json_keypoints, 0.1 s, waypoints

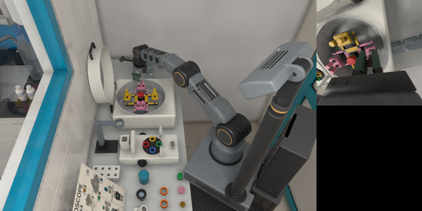R 697 -147 191, 19 9 -98, 47 -88 1, 15. Base. Camera -54 728 1228, 38 -55 -75, -83 -56 0
{"arm": {"points": [674.5, -157.8, 308.3, 689.0, -131.4, 190.8, 705.5, -162.7, 191.2]}, "base": [0.0, 0.0, 0.000]}

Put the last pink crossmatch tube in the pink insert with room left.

{"arm": {"points": [676.0, -158.0, 273.6, 690.0, -133.1, 156.0, 704.8, -160.9, 156.1]}, "base": [0.3, 0.0, 0.000]}
